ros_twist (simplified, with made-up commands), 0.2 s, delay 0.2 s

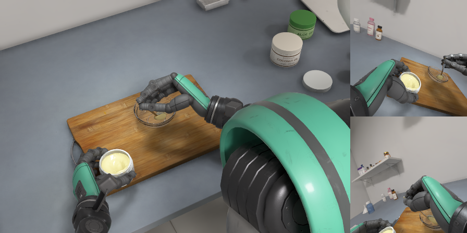R 466 219 904, 29 93 -25, 85 -13 50, 0, tips 15 39 124, 20 51 125, 3 50 125, -12 46 121, -28 49 109. L 412 317 813, 43 -75 -50, -89 -43 -12, 65, tips 15 -5 124, 21 -85 125, 4 -86 126, -12 -83 122, -27 -82 109. Camera -143 425 1570, 61 -27 -75, -45 -89 -3

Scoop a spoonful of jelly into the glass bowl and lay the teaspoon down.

right_twist: {linear: {x: -0.027, y: 0.004, z: 0.007}, angular: {x: 0.00, y: 0.00, z: 0.00}}
right_gripper: {position: 0.000}
right_thumb: {thumb_x: 0.000, thumb_y: 0.000, thumb_z: 0.000}
right_index: {index_x: 0.000, index_y: 0.000, index_z: 0.000}
right_middle: {middle_x: 0.000, middle_y: 0.000, middle_z: 0.000}
right_ring: {ring_x: 0.000, ring_y: 0.000, ring_z: 0.000}
right_little: {little_x: 0.000, little_y: 0.000, little_z: 0.000}
left_twist: {linear: {x: 0.000, y: 0.000, z: 0.000}, angular: {x: 0.00, y: 0.00, z: 0.00}}
left_gripper: {position: 0.050}
left_thumb: {thumb_x: 0.000, thumb_y: 0.000, thumb_z: 0.000}
left_index: {index_x: 0.000, index_y: 0.000, index_z: 0.000}
left_middle: {middle_x: 0.000, middle_y: 0.000, middle_z: 0.000}
left_ring: {ring_x: 0.000, ring_y: 0.000, ring_z: 0.000}
left_little: {little_x: 0.000, little_y: 0.000, little_z: 0.000}
